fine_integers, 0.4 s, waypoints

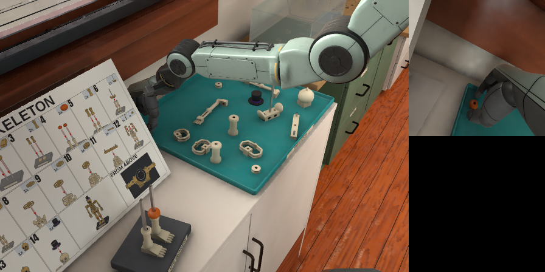R 743 34 25, 4 13 -99, 97 -26 0, 18, tips 19 29 149, 20 82 151, 8 52 90, -13 48 80. Camera 165 718 694, 38 -68 -63, -87 -49 0
74314,3378,2521,-24238,-18590,-1687,1849,1931,2950,14898,1997,8200,15053,785,5217,8952,-1340,4848,7962

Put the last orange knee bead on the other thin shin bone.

74305,3369,2528,-24241,-18587,-1689,0,1937,3958,14899,2086,6968,15059,775,5277,8898,-1340,4862,7956
